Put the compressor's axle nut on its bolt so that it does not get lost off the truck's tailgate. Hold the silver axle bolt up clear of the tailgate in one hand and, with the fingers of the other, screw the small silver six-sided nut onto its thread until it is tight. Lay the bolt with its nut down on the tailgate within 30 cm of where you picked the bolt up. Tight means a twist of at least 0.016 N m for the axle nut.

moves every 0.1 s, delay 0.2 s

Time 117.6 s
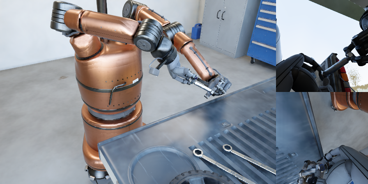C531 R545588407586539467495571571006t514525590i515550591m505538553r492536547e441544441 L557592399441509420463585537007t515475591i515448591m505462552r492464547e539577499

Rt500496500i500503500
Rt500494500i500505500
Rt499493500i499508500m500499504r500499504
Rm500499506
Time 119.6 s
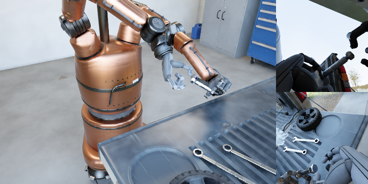C531 R541587408587539469451561437016t514520591i514559592m505536562r492534555e449519457 L557592399441509420463585537007t515475591i515448591m505462552r492464547e539577499

R501497499451478517500
R501497500451478517500
R501497500451478516500
R501498500451479516500
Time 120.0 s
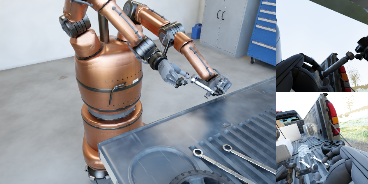C531 R541587407586540469475481405016t514520591i514559592m505536562r492534555e453521457 L557592399441509420463585537007t515475591i515448591m505462552r492464547e539577499

R501499501465485511500
R501499501485493505500
R500498501497498501500
hold
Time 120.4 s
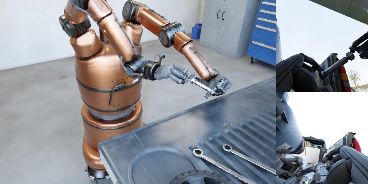C531 R541586407587539469506430429016t514520591i514559592m505536562r492534555e456527454 L557592399441509420463585537007t515475591i515448591m505462552r492464547e539577499

R500500500t500502500i500498500
R503500498t501504500i501495500
R506500496501499501500t501504500
R508501496i501495500
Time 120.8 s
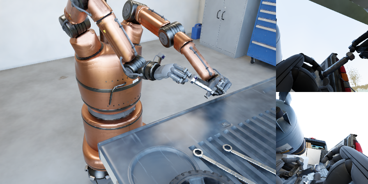C531 R541586407587539469507430429015t514520591i514558592m505536562r492534555e456527454 L557592399441509420463585537007t515475591i515448591m505462552r492464547e539577499

R507502497t500502500i500495500
R505502499t500502500i500495500
Rt499497500i500495500
Rt500499499i500499499
